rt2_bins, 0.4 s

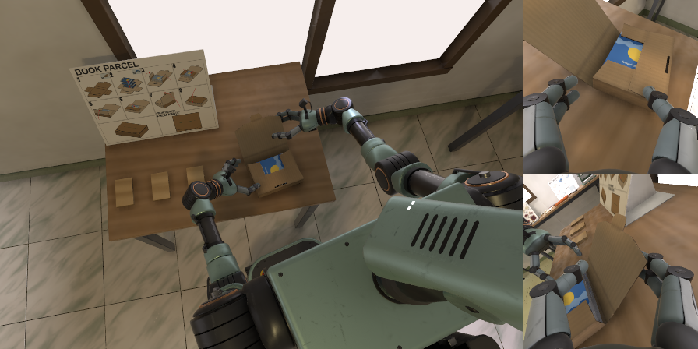R 575 -99 88, 31 87 -39, 80 -46 -39, 65, tips 0 -41 146, 12 40 147, -12 40 146. L 469 65 47, 22 -75 -62, -95 -30 3, 93, tips 0 56 146, 12 -54 146, -12 -54 147. Base. Camera 116 178 1151, 29 -14 -95, -40 -92 2

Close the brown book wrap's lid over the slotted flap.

0 77 128 164 108 118 180 125 128 128 128 128 128 127 128 128 128 128 128 128 128 128 128 98 128 128 128 128 128 128 128 128 128 128 128 128
